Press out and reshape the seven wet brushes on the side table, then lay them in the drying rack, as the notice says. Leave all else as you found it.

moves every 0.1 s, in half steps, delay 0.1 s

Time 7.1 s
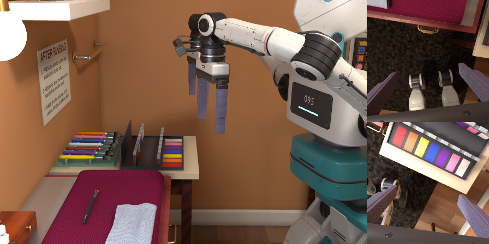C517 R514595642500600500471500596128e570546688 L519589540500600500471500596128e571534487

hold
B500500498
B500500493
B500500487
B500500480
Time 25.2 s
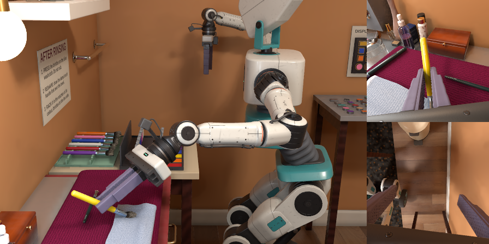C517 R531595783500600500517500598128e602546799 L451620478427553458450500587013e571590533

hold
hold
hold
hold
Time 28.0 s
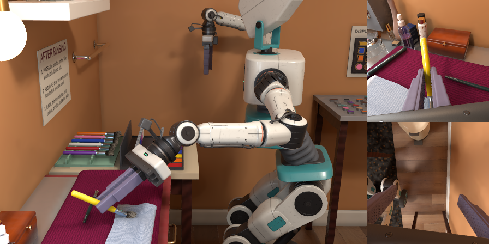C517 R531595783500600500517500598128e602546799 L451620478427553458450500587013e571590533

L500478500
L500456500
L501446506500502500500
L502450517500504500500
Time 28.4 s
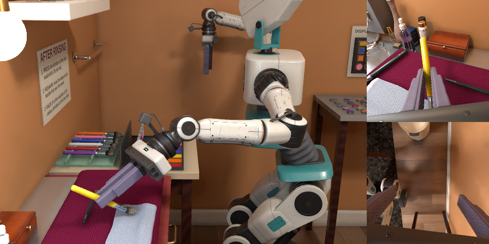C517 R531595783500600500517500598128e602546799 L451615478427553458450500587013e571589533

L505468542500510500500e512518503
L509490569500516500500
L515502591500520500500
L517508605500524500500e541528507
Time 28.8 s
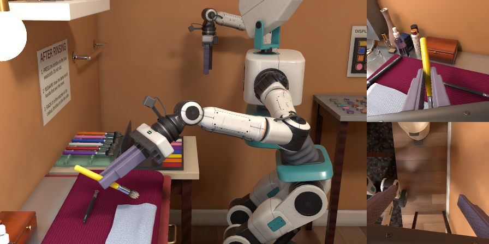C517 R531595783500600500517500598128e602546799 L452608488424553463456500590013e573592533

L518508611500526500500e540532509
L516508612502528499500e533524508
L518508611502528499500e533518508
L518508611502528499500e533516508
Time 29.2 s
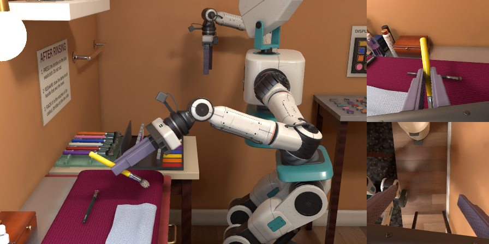C517 R531595783500600500517500598128e602546799 L456609512418553478474501597013e582598535

L519508608502526499500e524516508
L516512601502524499500e519510507
L509518582502520499500e513508505
L499528558500514500500
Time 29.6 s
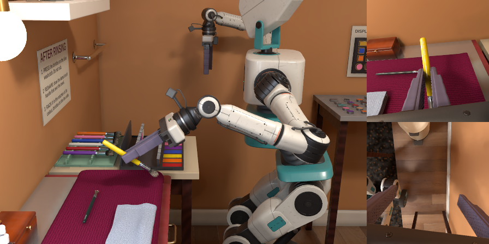C517 R531595783500600500517500598128e602546799 L460611535415553494493500600013e588601537

L485542534501508502500
L476550514500504500500e494476492
L466540503e481458485
L456524501e465458483
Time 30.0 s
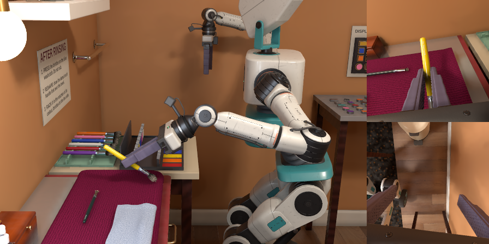C517 R531595783500600500517500598128e602546799 L458620544415553500500500600013e588599536

L446510499
L438502501
L436500500
L436500500
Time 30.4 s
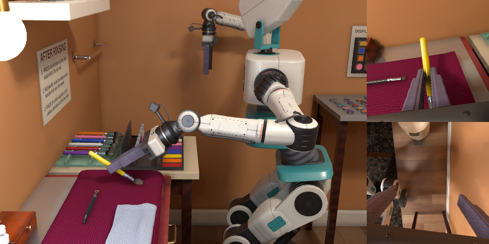C517 R531595783500600500517500598128e602546799 L446623544415553500500500600013e577591533

L436498500
L436498500
L436500500
L437498499
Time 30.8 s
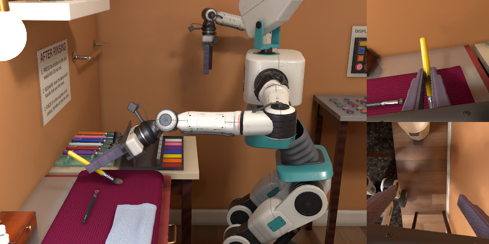C517 R531595783500600500517500598128e602546799 L431623544415553500500500600013e562583533

L446494499
L458484500
L471466501
L484450499
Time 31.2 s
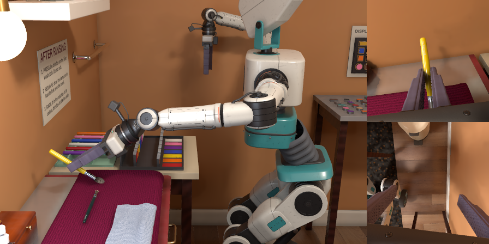C517 R531595783500600500517500598128e602546799 L419621544415553500500500600013e550577535

L490454498
L494468501
L496482502
hold
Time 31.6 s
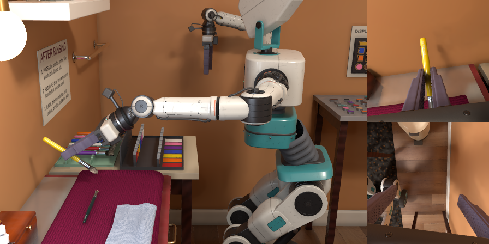C517 R531595783500600500517500598128e602546799 L416613544415553500500500600013e548575536

hold
hold
hold
hold
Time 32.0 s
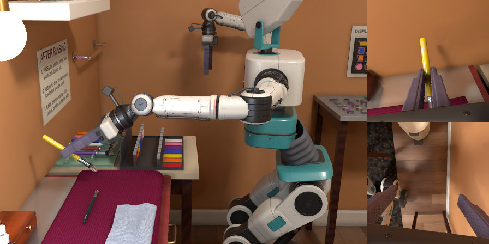C517 R531595783500600500517500598128e602546799 L416611544415553500500500600013e548575536

L511498517501500497500
L522494536502500495500
L535488559500500491500
L546486578500502487500
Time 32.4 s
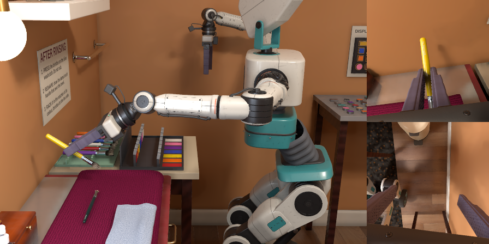C517 R531595783500600500517500598128e602546799 L419611548416555500500500600013e549575536

L552486584499500485500
L553488586499500485500
L553490587501502484500
L554494589501502484500
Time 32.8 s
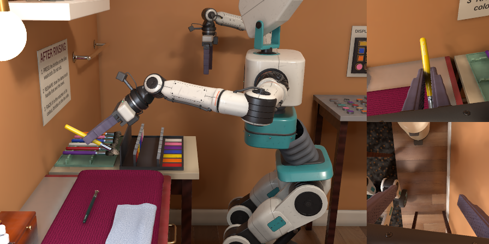C517 R531595783500600500517500598128e602546799 L428608563421562499500500600013e550575536

L554498589501500484500
L554500589501500484500e475470512
L554504589501502484500
L553506587499502485500
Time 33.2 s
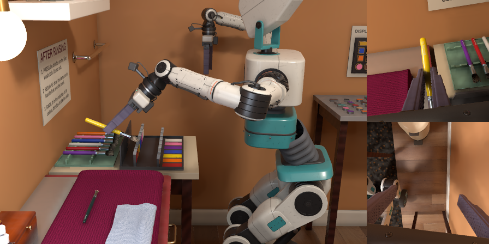C517 R531595783500600500517500598128e602546799 L441607585430571500500500600013e546570537

L553514587498500483500
L553514587501500484500
L554514589501502484500
L554518585499502485500e455458540
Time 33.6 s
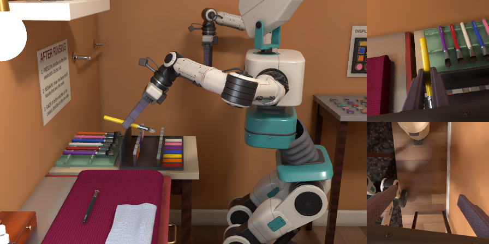C517 R531595783500600500517500598128e602546799 L453609605438579500500500600013e537563543

L553526577501500488500e459464540
L549534565501500493500e465480533
L539544543e475494521
L527548523501502502500
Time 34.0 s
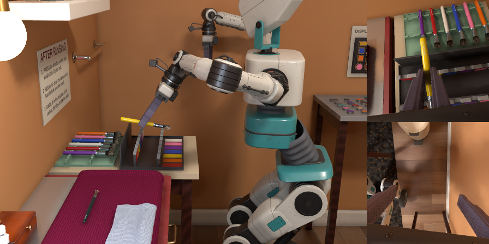C517 R531595783500600500517500598128e602546799 L465615622445584500500500600013e527556551

L518540509
L510528502501500502500
L504514500
hold
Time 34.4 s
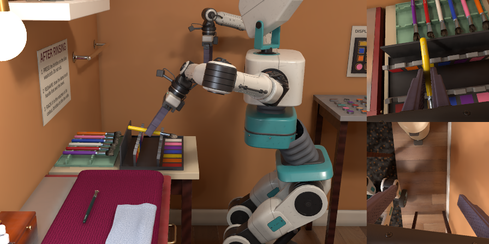C517 R531595783500600500517500598128e602546799 L469624625444583500500500600013e525558552

hold
hold
L500516500
L503532501
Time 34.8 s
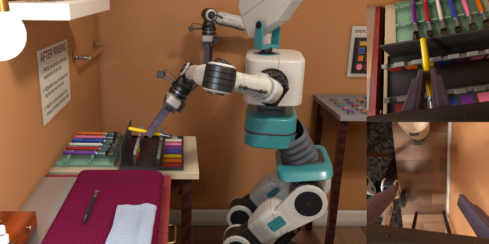C517 R531595783500600500517500598128e602546799 L470624625444583500500500600013e525558552

L503534501
L502530499
L500526500
L500520500500500500520
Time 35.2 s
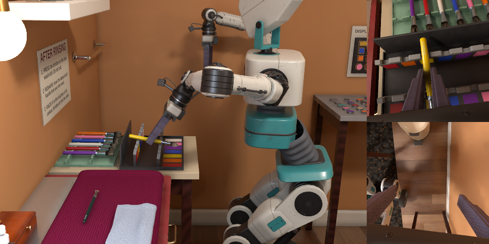C517 R531595783500600500517500598128e602546799 L470632625444583500500500600013e523561553

L500510500
L500504500
hold
hold
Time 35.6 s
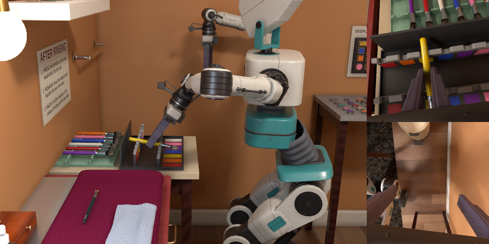C517 R531595783500600500517500598128e602546799 L470634625444583500500500600018e523562553

hold
hold
hold
L497478499
L493454499501500497500
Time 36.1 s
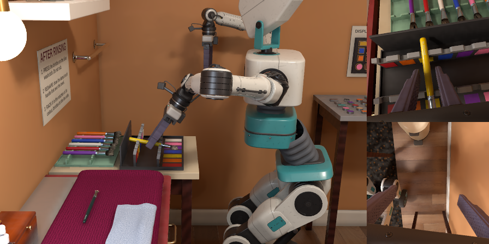C517 R531595783500600500517500598128e602546799 L470633625444583500500500600033e523562553

L484436499500500496500e511470499
L472430498500500496500
L454446496499500494500
L433470490500500491500
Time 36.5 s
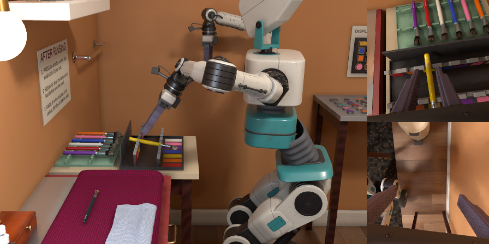C517 R531595783500600500517500598128e602546799 L465619624447585500501500600033e525557553

L413490486500500491500
L404504484500500491500
L402512485501500493500e466498536
L402514485499500494500
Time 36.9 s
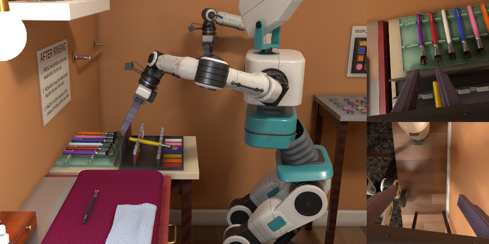C517 R531595783500600500517500598128e602546799 L445618621454589501501500600033e520556558

L404520486499500494500
L410530493499500494500
L425534496500500496500
L441532497499500498500
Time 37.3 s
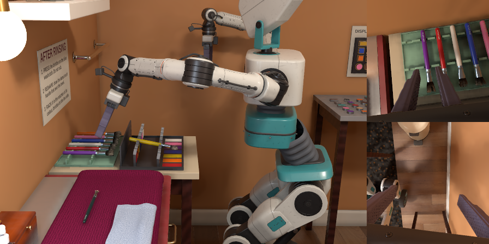C517 R531595783500600500517500598128e602546799 L425623619460591500501500600033e511558569

L459524498499500498500
L473518500
L487510502
hold
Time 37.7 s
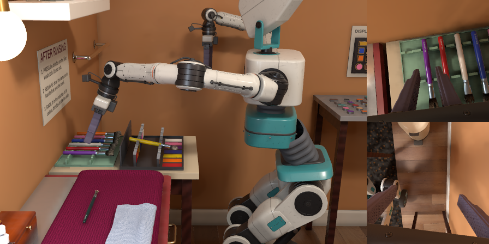C517 R531595783500600500517500598128e602546799 L417628619462592500501500600033e505561576

hold
hold
L495522498500498500500
L488542499
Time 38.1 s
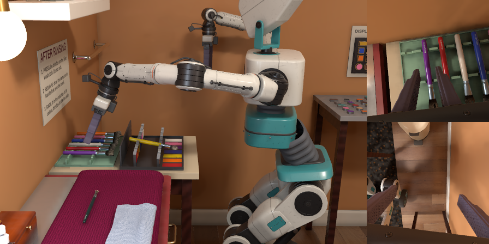C517 R531595783500600500517500598128e602546799 L417628619461592500501500600033e505561576

L487550500
L486546502
L487538500
L488528499
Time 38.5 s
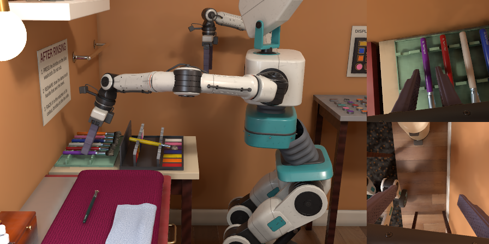C517 R531595783500600500517500598128e602546799 L414639619461592500500500600033e503566579

L494514501
L498504501
hold
L500500500500500500467
hold
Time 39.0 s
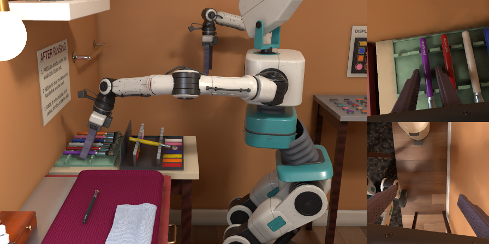C517 R531595783500600500517500598128e602546799 L413642619461592500500500600033e502568580

hold
hold
hold
hold
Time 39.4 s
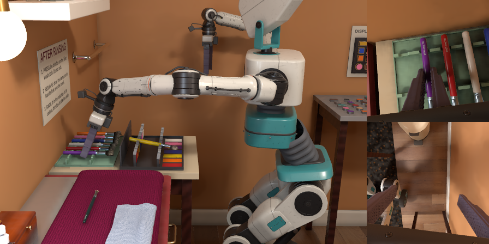C517 R531595783500600500517500598128e602546799 L413642619461592500500500600013e502568580

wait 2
L500476500
L502450499
L503426492
L505414482499498503500e514456489
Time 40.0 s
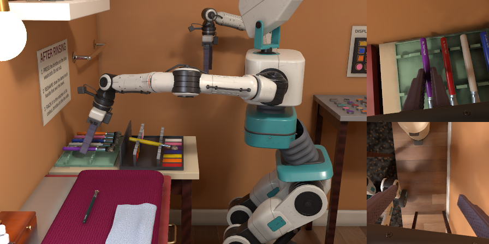C517 R531595783500600500517500598128e602546799 L413636619461592500500500600013e503566579

L509420460498494505500
L518438436499492507500
L523462414498492510500
L527478400496490511500
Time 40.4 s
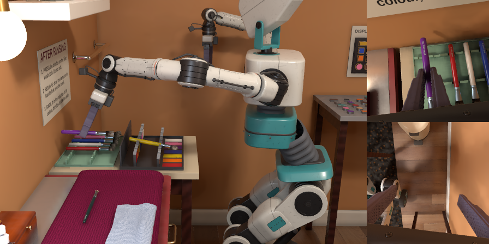C517 R531595783500600500517500598128e602546799 L415620610457590498496501600013e508558572

L528486397496490511500
L528486397497490512500
L527486396497488512500
L527488396496488511500
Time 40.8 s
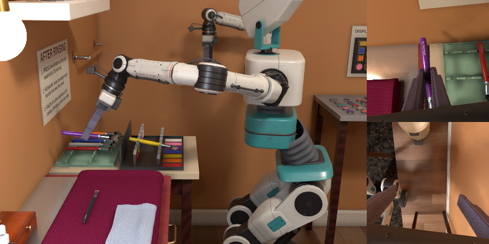C517 R531595783500600500517500598128e602546799 L421615588449586492489502599013e521560555

L528488397496488511500
L530488397494490512500
L529486395495490513500
L527486396497488512500
